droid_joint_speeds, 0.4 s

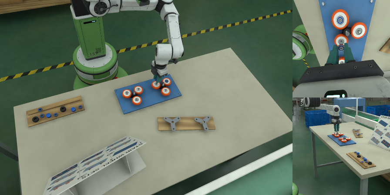R joints -95 81 103 112 -77 -82 64, 632 237 95, 0 0 -100, 99 13 0, 21. Torso joints 461. Base. Camera 1234 -175 1041, -45 27 -85, 39 92 8

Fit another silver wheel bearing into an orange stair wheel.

[0.00, -0.07, 0.07, -0.06, 0.09, 0.05, 0.02, 1.00, 0.000, 0.000, 0.000, 0.000]
